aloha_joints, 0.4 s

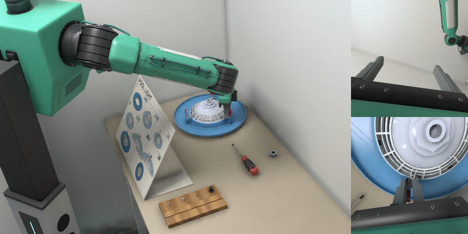R joints 51 47 -80 70 70 -64 100, 606 -405 48, 0 0 -100, 96 27 0, 13. L joints -13 6 -31 129 69 -23 28, 412 -59 407, 57 -78 27, 14 -23 -96, 110. Torso joints 898. Base. Camera -864 -1083 1202, 69 44 -58, 47 -88 -10
[-0.229, 0.108, -0.549, 2.254, 1.200, -0.401, 0.495, 1.00, 0.892, 0.812, -1.397, 1.217, 1.227, -1.109, 1.745, 0.12, 0.898, 0.000, 0.000, 0.000]

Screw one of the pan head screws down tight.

[-0.229, 0.108, -0.549, 2.254, 1.200, -0.401, 0.495, 1.00, 0.890, 0.807, -1.396, 1.210, 1.228, -1.107, 1.741, 0.00, 0.898, 0.000, 0.000, 0.000]
